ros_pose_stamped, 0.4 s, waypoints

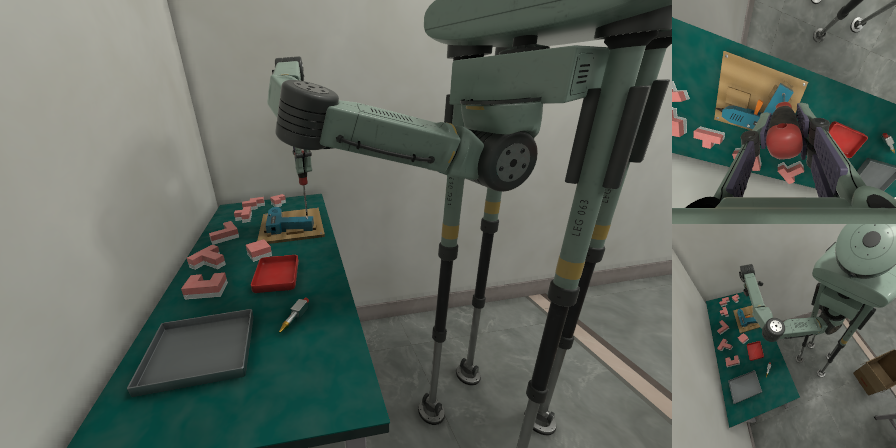R 342 -493 217, 0 0 -100, 23 97 0, 31. Base. Camera 828 260 414, -57 -72 -41, -76 65 -7
pose: {position: {x: 0.3418, y: -0.4931, z: 0.2166}, orientation: {x: -0.118, y: -0.993, z: 0.001, w: 0.001}}
gripper: {position: 0.0315}
base: {forward: 0.0000, left: 0.0000, turn_left: 0.000}

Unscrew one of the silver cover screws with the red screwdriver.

pose: {position: {x: 0.3436, y: -0.4933, z: 0.2169}, orientation: {x: -0.577, y: -0.817, z: 0.000, w: 0.001}}
gripper: {position: 0.0226}
base: {forward: -0.0004, left: -0.0001, turn_left: 0.000}
